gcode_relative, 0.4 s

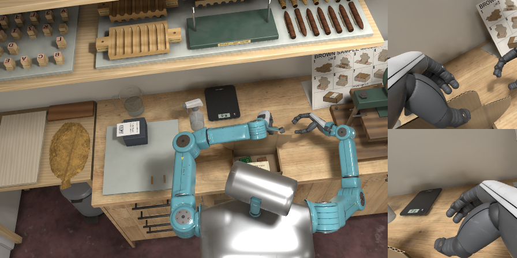R 552 -254 156, -3 87 -50, 100 3 0, 40, tips 15 20 124, 21 74 126, 4 75 125. L 487 -120 269, 6 -35 -93, -100 -2 -5, 39, tips 15 -20 124, 21 -73 126, 4 -74 125. Base. Camera -391 107 1676, 53 6 -84, -1 -100 -8

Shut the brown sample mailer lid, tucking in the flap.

T1 G91 G1 X-2.5 Y21.4 Z0.2 A0.0 B-0.2 C-0.2 S40.0
T2 G91 G1 X2.0 Y-12.2 Z-32.4 A0.0 B0.0 C0.0 S24.4
T2 M100 (thumb) 0.1 -2.7 0.0
T2 M100 (index) 0.0 6.6 0.0
T2 M100 (middle) 0.0 5.5 0.0
